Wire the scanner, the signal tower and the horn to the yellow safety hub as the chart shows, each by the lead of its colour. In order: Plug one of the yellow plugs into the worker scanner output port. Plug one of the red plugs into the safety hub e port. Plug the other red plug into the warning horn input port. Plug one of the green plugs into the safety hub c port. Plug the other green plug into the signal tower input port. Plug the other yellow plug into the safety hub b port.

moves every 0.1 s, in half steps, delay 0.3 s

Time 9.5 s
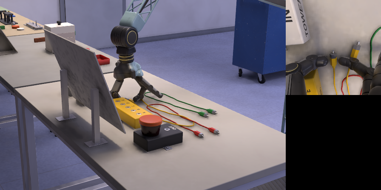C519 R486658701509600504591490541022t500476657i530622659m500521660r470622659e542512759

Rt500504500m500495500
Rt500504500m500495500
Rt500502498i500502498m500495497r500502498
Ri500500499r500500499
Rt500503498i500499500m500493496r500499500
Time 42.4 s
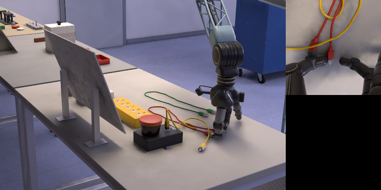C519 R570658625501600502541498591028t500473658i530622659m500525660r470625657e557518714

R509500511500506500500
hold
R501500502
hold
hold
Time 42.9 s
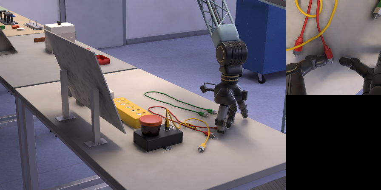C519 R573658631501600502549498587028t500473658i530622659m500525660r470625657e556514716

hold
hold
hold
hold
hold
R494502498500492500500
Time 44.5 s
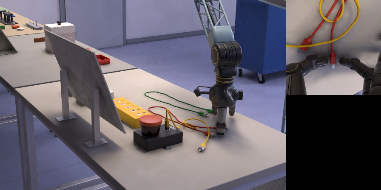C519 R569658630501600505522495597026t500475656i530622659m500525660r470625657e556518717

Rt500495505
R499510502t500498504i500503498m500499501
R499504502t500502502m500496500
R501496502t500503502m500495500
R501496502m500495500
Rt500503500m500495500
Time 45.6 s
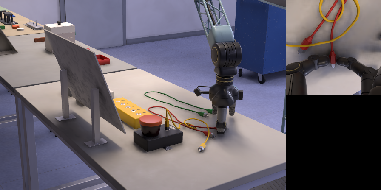C519 R569658630501600505522495597014t500479658i530625657m500517660r470625657e555517717

R500498500t500503498i500496504m500494497r500496504
R500492500i500495505r500495504
R500484500i500495504m500496499r500497502
R500470500t500503499i500499501r500499501
R500462500t500504498i500499500m500496498r500497502
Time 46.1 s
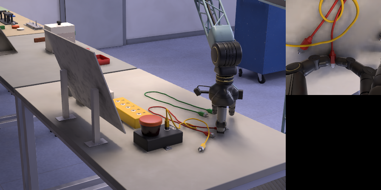C519 R569658630501600505522495597009t500481657i530623659m500513659r470623659e555517717

R500470500i500498501m500494497r500495504
Rt500505498m500493497r500497503
Ri500496503r500497502
Rt500506498i500496503m500492496r500497502
Rt500506497i500496503m500490495r500498501
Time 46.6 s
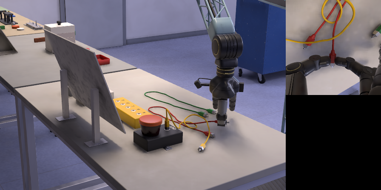C519 R569651630501600505522495597008t500482657i530618662m500513659r470617664e555512718

R499496502t500507497i500497503m500489495r500497502
R503474503499500496500
R505448504498500491500t500508496i500497502m500487493r500497502
R503420509497500489500t500509495i500501499m500486492r500497502
R499404516498500491500
R491398524501500498500t500510495i500499500m500485491r500497502
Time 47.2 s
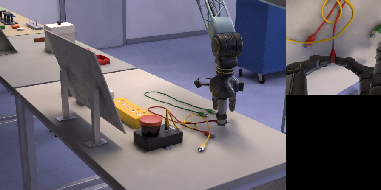C519 R569649630502600505522495597007t500482658i530614666m500513660r470613666e555511719

R484400531501500504500
R474404536502500509500t500511494i500496503m500483490r500497502
R464408541504500516500i500496503e507416540
R458416548506500523500t500511494i500496503m500482489r500498501
R451424552505500526500t500512493i500497501m500481488r500498501
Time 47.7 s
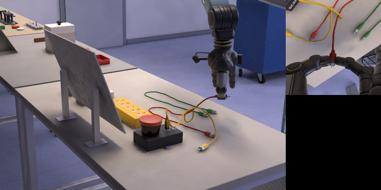C519 R568626635506600503522496597007t500483658i530611667m500513660r470609669e552495730

R444434554506498529500
R436444560507498531500i500498501m500480487r500498501
R431456561507496533500t500513493i500497502m500479487r500497502
R430468560506494535500
R439482550506494529500t500514492i500497502m500478485r500497502
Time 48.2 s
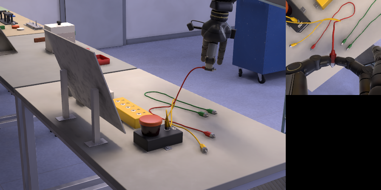C519 R556605647486599506522497597007t500483658i530606670m500513660r470606670e556472739

R453494538504494522500
R475500520t500514491i500497501m500476484r500498501
hold
Rt500515491i500497501m500475483r500497501
R500500500501500502500
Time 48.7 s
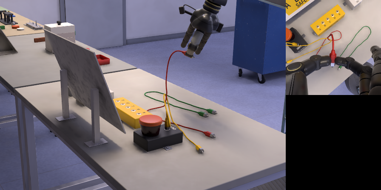C519 R539598661461592508518499598007t500483658i530603672m500513661r470603673e561459743

Rt500516490i500498501m500474482r500497501
Ri500498501m500473481r500498501
R497502503t500517489i500497502m500473480r500498501
R477508520503496511500
R455518539505492525500i500497502m500472479r500498501e499502496
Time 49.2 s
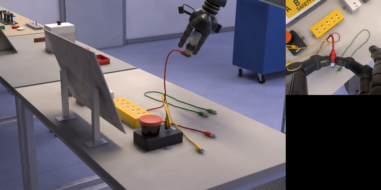C519 R538598662458591509517498598006t500483658i530600674m500513661r470599674e562459743

R439530548505488539500e498512487
R428540551504484547500t500518489i500498501r500497501e492528477
R425546548503482551500
R425550540501482552500
R427554534500482554500
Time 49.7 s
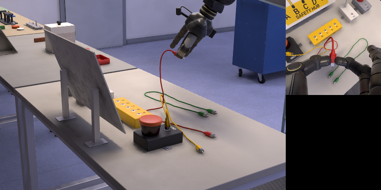C519 R530601668445583509513498599006t500483658i530596676m500513661r470597675e562460742

R422558529498482556500
R418564523496480555500
R413568518494480553500
R411568511493482550500
R405568503493484544500
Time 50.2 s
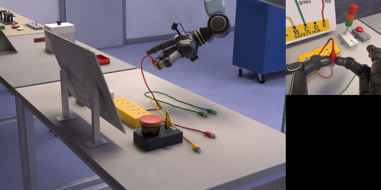C519 R509614678414550499498499600006t500483658i530595676m500513661r470594676e556477734

R399570496493486538500
R405564490494490527500
R424548487495494515500
R453528490498496506500
R480510498
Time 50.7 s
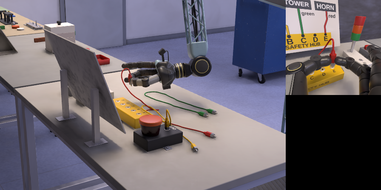C519 R484630680402513484484500599006t500483658i530595676m500513661r470594676e550511728

hold
R500498500500500500500
hold
R502508501
R508520502
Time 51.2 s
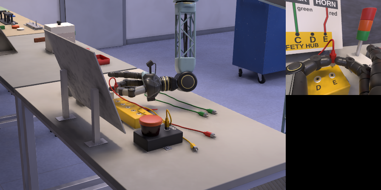C519 R473637678402505481481500598006t500483658i530595676m500513661r470594676e550523728

R510526503
R506522502
R502514501
R500510500
R500512500
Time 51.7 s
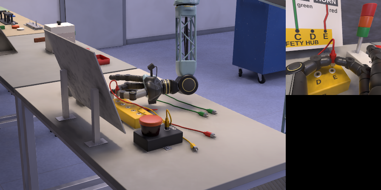C519 R474641679402505481481500598006t500483658i530595676m500513661r470594676e551526727

R500514500
R500512500
hold
hold
hold
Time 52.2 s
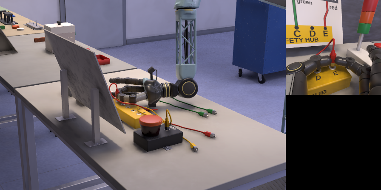C519 R474644679402505481481500598006t500483658i530595676m500513661r470594676e551530727

R502510501
R502516501
R502520501
R502520501
R500518500
hold
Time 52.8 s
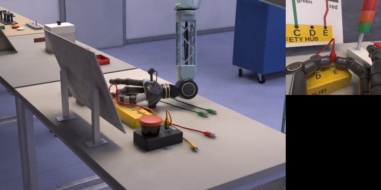C519 R474645679402505481481500598006t500483658i530595676m500513661r470594676e551531727

hold
R500506500
R502500501
R500498500
hold
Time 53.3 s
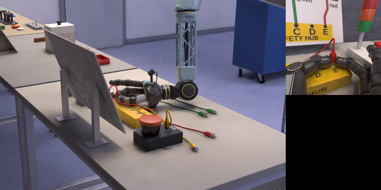C519 R474646679402505481481500598006t500483658i530595676m500513661r470594676e551532727

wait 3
R500496500
hold
hold
R500498500t500509495m500484490
R500500500t500500501m500499500
Rt500499500m500501500
Rt500499500
Rt500499500m500501500
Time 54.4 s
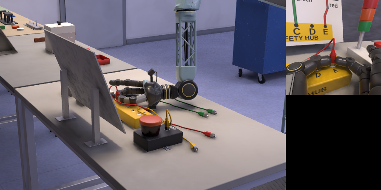C519 R474646679402505481481500598006t500483658i530595676m500513661r470594676e551532727

Rt500498500i500502499m500501500r500502499
Rt500494500i500504498m500506500r500504498
Rt500490500i500516491m500510499r500514493
Rt500490499i500517490m500512499r500522488
Rt500495499i500516490m500507499r500520488
Ri500515489m500502500r500513492
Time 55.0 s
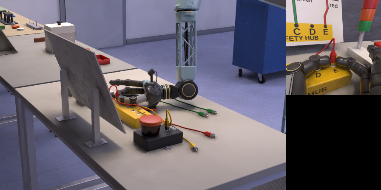C519 R474646679402505481481500598014t500480658i530598675m500517661r470597675e551532727

R502500507i500512491r500515489
R520494510i500509493r500517487
R540486514r500519485
R549470511500504494500r500519485
R555454498500508485500r500508493e497426497
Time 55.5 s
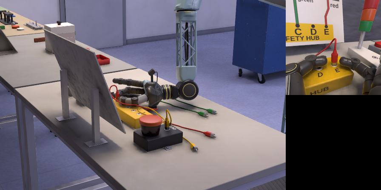C519 R475645678402505481481500598029t500473657i530622659m500525660r470607670e551532727

R567438485499512475500r500501499
R583428473498518466500r500498502
R589426462496522457500
R590432450496526453500
R589442439494528450500
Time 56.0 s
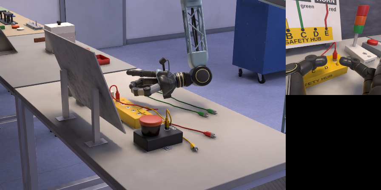C519 R490635678403518487487503599028t500473657i530624657m500525660r470626656e550517727

R587454432493530448500
R584464429492532445500
R581474426490532445500
R576484421485532445500
R575494418485532445500
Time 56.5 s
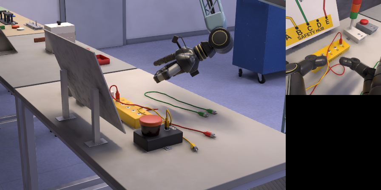C519 R513621664418556506513509599028t500473657i530624657m500525660r470625657e553492729

R573506418485532447500
R572518415483532447500
R572534415482532449500e486580492
R567546418481530452500
R563562423481528459500
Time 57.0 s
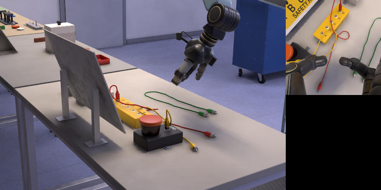C519 R533620644455588516545507589028t500473657i530624657m500525660r470625657e554491728

R559574430482524463500
R552588438486518471500
R544596451488514478500
R534584462490510484500
R521564479494506492500
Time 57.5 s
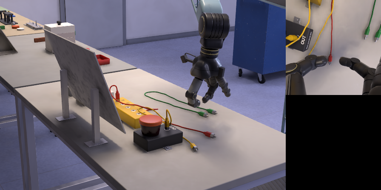C519 R550635624494599509567498574028t500473657i530624657m500525660r470625657e552513723

R511534491
R507514498
hold
hold
R501510498498498499500
